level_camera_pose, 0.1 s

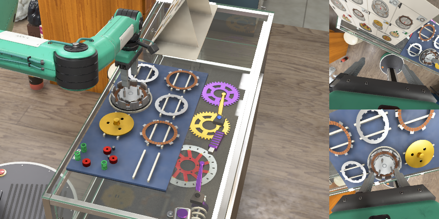R -91 1067 1415, 0 100 0, -37 1 -93, 60. L -62 865 1791, 0 100 0, 0 0 -100, 110. Base. Camera 1170, 1 65 76, 100 -2 0
R477767604500600500463501407060 L485716698500600500500500400110 B500500500

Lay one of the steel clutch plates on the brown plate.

R478765608500600500470500405050
